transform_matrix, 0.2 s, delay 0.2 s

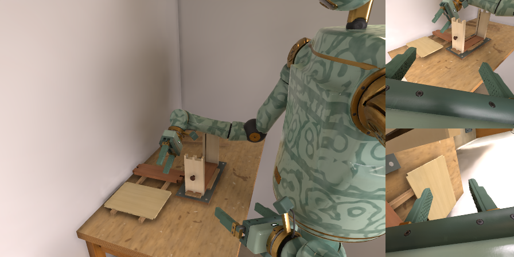R 502 -158 977, 22 81 -54, 15 52 84, 64. L 254 120 1043, 54 -82 -18, -83 -49 -26, 110. Base. Camera 315 593 1477, 9 -90 -42, -100 -9 -2
right matrix: -0.964 0.146 0.224 0.502 0.267 0.521 0.811 -0.158 0.002 0.841 -0.541 0.977; gripper: 0.064
left matrix: -0.130 -0.833 0.537 0.254 -0.291 -0.486 -0.824 0.120 0.948 -0.264 -0.180 1.043; gripper: 0.110
base: 0.000 0.000 0.000

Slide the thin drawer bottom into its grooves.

right matrix: -0.968 0.138 0.209 0.499 0.251 0.540 0.804 -0.161 -0.002 0.831 -0.557 0.969
left matrix: -0.130 -0.833 0.538 0.254 -0.291 -0.486 -0.824 0.120 0.948 -0.263 -0.179 1.043
